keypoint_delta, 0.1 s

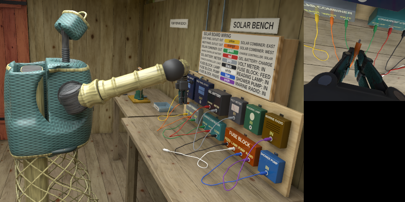R 240 491 1896, 9 100 1, 16 0 -99, 13. Base. Camera 726, 1 26 97, 100 -5 0

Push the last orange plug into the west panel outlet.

R539499508503499490503499518 B500500500
